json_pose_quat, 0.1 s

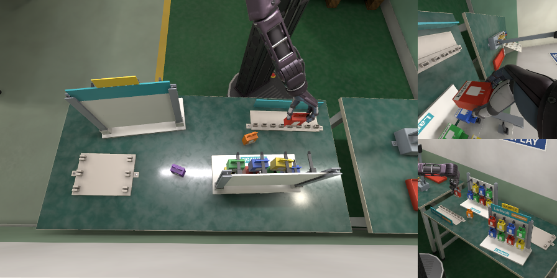R 378 -413 245, 43 -34 -84, 56 83 -5, 49, tips 13 1 105, 18 62 105, 3 63 105, -10 62 102, -23 58 92. Base. Camera 438 -897 920, -25 23 -94, 59 80 4
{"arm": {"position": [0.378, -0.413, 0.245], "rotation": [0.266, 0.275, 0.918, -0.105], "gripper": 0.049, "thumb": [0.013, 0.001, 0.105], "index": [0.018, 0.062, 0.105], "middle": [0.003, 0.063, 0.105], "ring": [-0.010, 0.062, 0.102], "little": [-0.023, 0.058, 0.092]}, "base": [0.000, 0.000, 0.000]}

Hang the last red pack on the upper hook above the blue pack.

{"arm": {"position": [0.394, -0.419, 0.235], "rotation": [0.261, 0.267, 0.921, -0.111], "gripper": 0.034, "thumb": [0.013, 0.008, 0.105], "index": [0.017, 0.056, 0.104], "middle": [0.003, 0.062, 0.105]}}
